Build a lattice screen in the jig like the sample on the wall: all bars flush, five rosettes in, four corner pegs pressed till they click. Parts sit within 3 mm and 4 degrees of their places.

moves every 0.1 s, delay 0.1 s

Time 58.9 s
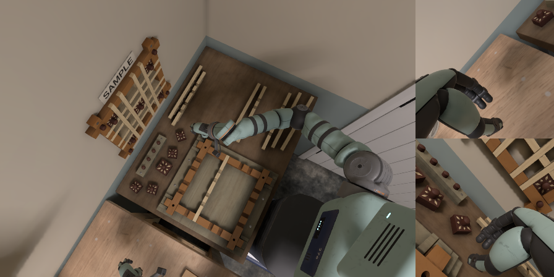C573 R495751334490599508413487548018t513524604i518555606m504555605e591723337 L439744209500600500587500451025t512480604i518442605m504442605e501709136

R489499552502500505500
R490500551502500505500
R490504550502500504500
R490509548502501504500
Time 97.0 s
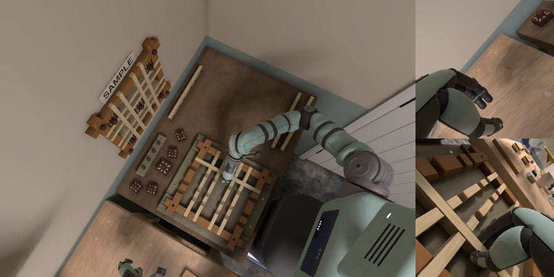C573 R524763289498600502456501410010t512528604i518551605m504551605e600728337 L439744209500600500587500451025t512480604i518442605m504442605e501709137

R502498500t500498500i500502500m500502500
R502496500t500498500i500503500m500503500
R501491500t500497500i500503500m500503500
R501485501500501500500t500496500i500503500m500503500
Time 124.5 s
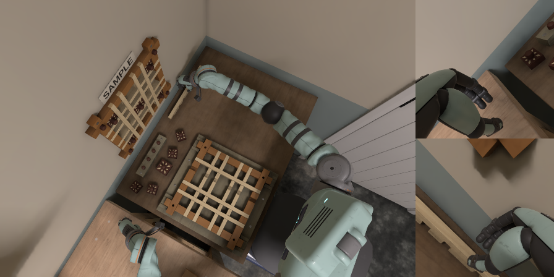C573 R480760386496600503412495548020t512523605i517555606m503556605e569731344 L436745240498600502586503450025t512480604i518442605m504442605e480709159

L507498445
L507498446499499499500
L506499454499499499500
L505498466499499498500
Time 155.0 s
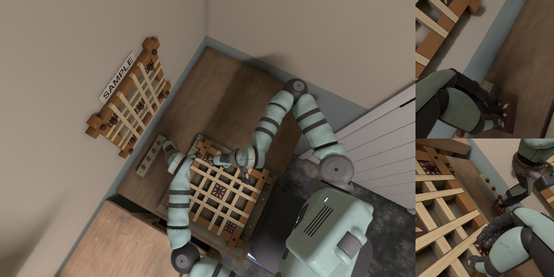C573 R515751301495600498403496524022t513522604i517557605m503557605e586708356 L469754314497600504558505419012t513475605i518449606m503452605e486716218

R498498552501504500500 L546484482499505500500
R498498552501504500500 L550492481499506499500
R494499551502504500500 L551497480499507499500
R489499549502504500500 L551499480499507499500
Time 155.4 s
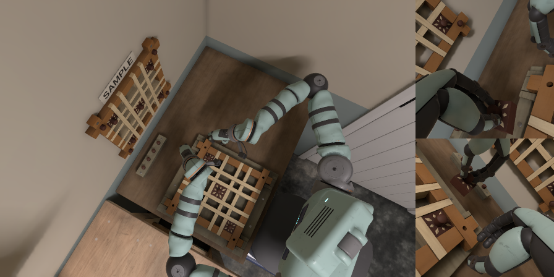C573 R514751322495600499404496528022t513522604i517557605m503557605e602706359 L485747308496600504553505415011t513474604i518448606m503452605e483713212

R480499545501504500500 L551499480500507499500
R471498543501503500500 L552498480500506499500
R467499540502503500500 L552499480499506499500
R468501538502504500500 L552499481499507499500
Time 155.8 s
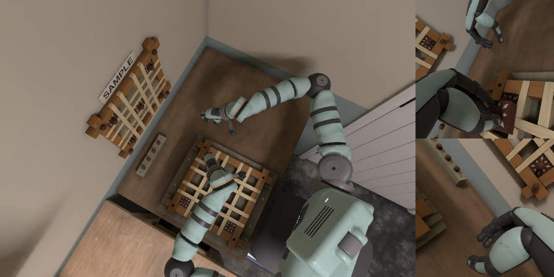C573 R506751347496600500406496534022t513522604i517557605m503557605e602707359 L510747298497600505543506410011t513474604i518448606m503452605e482712211

R474502531501504500500 L552499481499507500500
R481502522 L552499480499507500500
R489500510502501501500 L552503480499506499500
R496498501 L549507481499506499500
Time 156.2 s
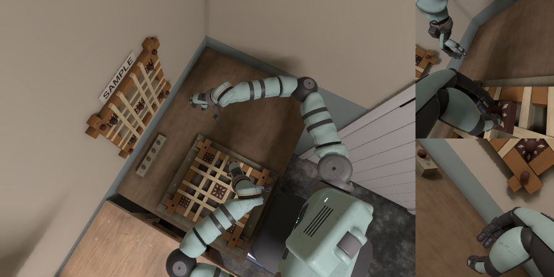C573 R496753361497600501408497538022t513522604i517557605m503557605e593711357 L529747290497600505535505406011t513474604i518448606m503452605e485708216

L537509485500505499500
L523508491500503499500
L511505495
hold
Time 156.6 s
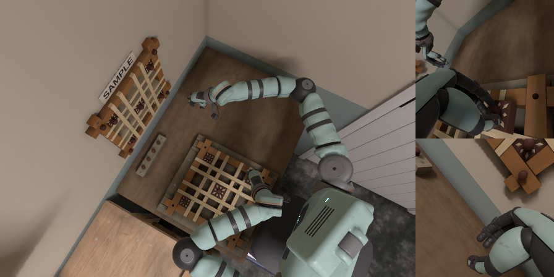C573 R494753363496600502408496538022t513522604i517557605m503557605e592711357 L548751283498600505527505404011t513474604i518448606m503452605e489707224

hold
hold
hold
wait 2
R500498498
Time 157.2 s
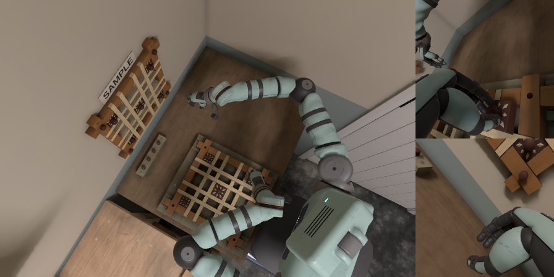C573 R494753362496600502408496538022t513522604i517557605m503557605e592711357 L549752283499600504527504404011t513474604i518448606m503452605e489707224

hold
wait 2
R493496491 L501499499502499498500
R483495482 L501500499504497496500
R472495472 L500501498
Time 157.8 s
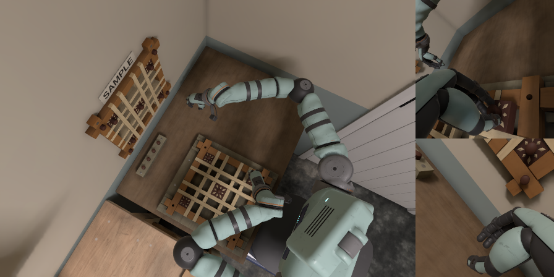C573 R491752360496600502408495538022t513522604i517557605m503557605e590711357 L549752283501600506528506404011t513474604i518448606m503452605e489708224

R464495465 L500502498
R462496462500500501500 L500503499
R462497461 L501504499
R461498462 L501505499
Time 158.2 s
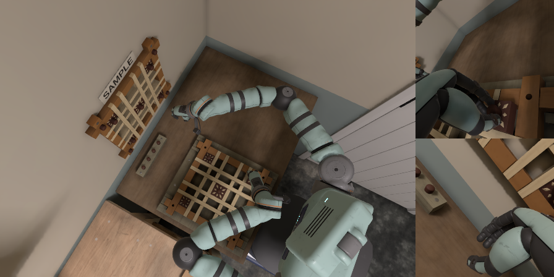C573 R475751346496600502408496539022t513522604i517557605m503557605e574712351 L549754283502600507530506405011t513474604i518448606m503452605e488710223

R462500462500501500500 L501505498
R463503462 L501502498
R465506465
R476507475
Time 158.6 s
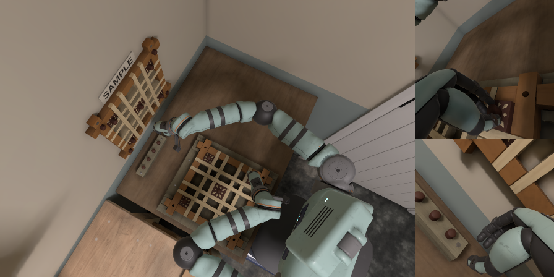C573 R458753330497600501408497539022t513522604i517557605m503557605e556713337 L549756283502600508530507405011t513474604i518448606m503452605e489712223

R488507487
R496503495
R500500498
hold
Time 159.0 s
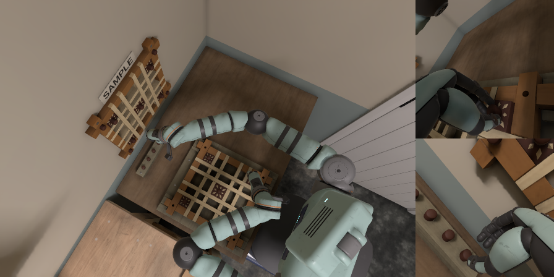C573 R452756325497600501408496539022t513522604i517557605m503557605e549715329 L549756283502600508530507405011t513474604i518448606m503452605e489712223

hold
R501504500500499501500 L500505499i500502499
R502511500 L501510499
R502513500 L501506500t500499500i500501500
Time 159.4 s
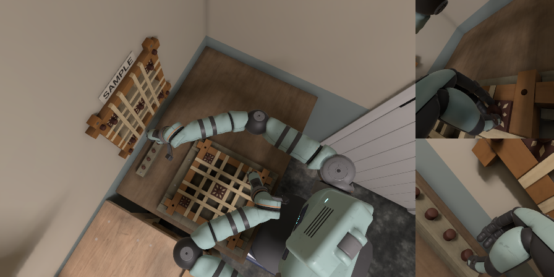C573 R452758325496600502408495538022t513522604i517557605m503557605e549716329 L549758283502600507530506405011t513474604i518449606m503452605e489713223

R501511499t500502500i500498500m500497500 Lt500501500i500499500m500499500
R501506499t500504500i500496500m500495500e498501497 L501498499t500502500i500498500m500498500
Rm500495500 L501496498t500502500i500498500m500497500
Rt500503500i500496500m500495500 L501490499t500503500i500497500m500497500
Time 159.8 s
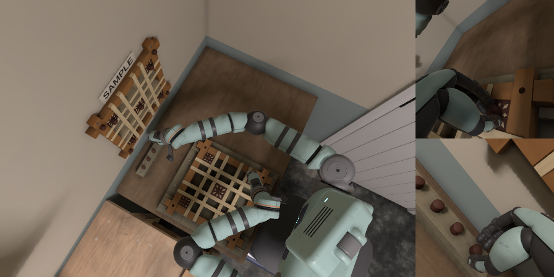C573 R452762326495600501408495538017t513524604i517554605m503554605e549718329 L549759283502600508530507405014t513476604i518447606m503451605e489715223

R502499499t500503500i500496500m500495500 L499485499t500505500i500494500m500493500
Rt500503500i500496500m500495500 L491483498500499500500t500503500i500496500m500493500
Rt500503500m500494499 L480484497500497500500t499500500i500499500m500496500e489495482
Rt500498500i500501500m500494500 L465490496500494500500t500499500m500498500e485502471
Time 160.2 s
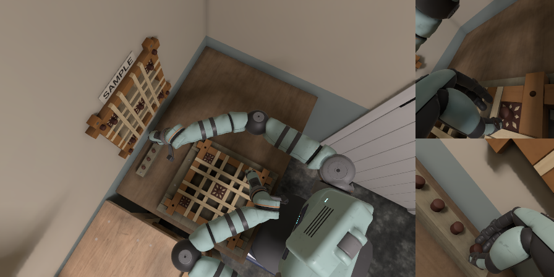C573 R452762326495600501408495538011t513526604i517551605m503549606e550718329 L547754283502600507530506405023t513479604i518442606m503445605e488710221

Rt499500500i500499500m500499500 L452497494499492500500e483506462
Rt500504499i500497499 L447499493499492501500
R501498499 L447499494500492501500
R501495499 L448499494500492501500
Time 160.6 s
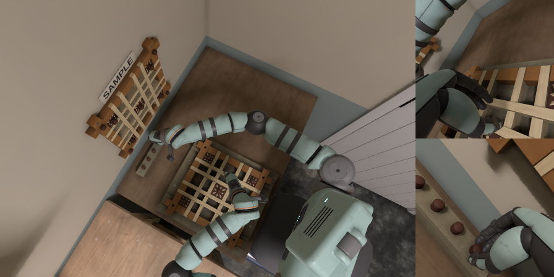C573 R452762326495600501408495538010t512525604i517550605m503546606e550718329 L527751281501600507540506408023t513479604i518443606m503443605e481711207

R501491499 L448499494499492501500
R502485499m500499499 L448498494499491501500
R503480499 L448498495499491501500
R508477499 L449499497499492501500
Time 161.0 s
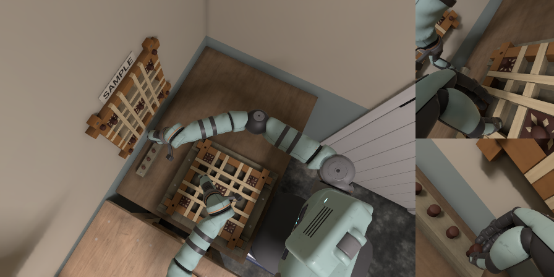C573 R452758325495600502408495538009t513526604i518550605m503546605e550716330 L500751279500600506553505415023t513479604i518443606m503443605e477712192

R515477498 L449499500500492501500
R529480497 L450498508500491501500
R543483496500499500500 L451499516499491501500
R551489495 L453499521500492501500
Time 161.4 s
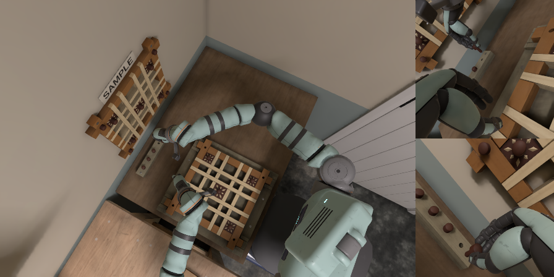C573 R459750324495600502408495539009t513526604i518550605m503546605e555712336 L480752280499600505562504421023t513479604i518443606m503443605e477713187

R554495495499499499500 L453498522500492502500
R554499494499499498500e535493525 L452498521500492502500
R554501493 L452499521500492502500
R551504493500499498500 L453502521500492502500
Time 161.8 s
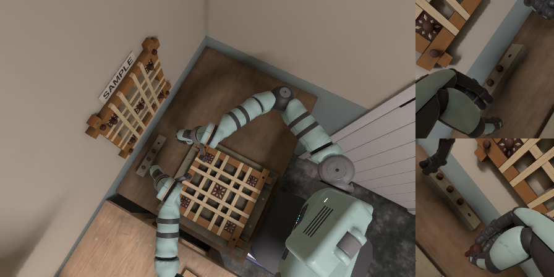C573 R484748321494600502407494537009t513526604i518550605m503546605e571709349 L455752291498600503572503431023t513478604i518443606m503443605e478714197

R546508494 L457505520500492502500
R533509496499499498500 L470508513500494502500
R518506498 L484507507501497502500
R508502498 L494504503
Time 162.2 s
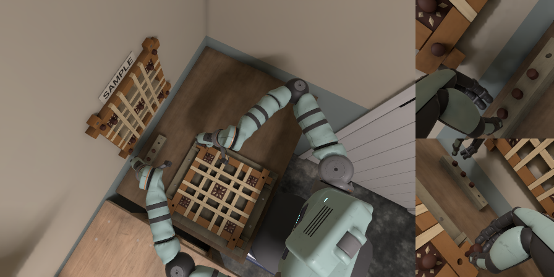C573 R501751319495600502407495536009t513526604i518550605m503546605e584708355 L439755299497600501578503438023t513478604i518443606m503443605e483715212

hold
hold
hold
hold
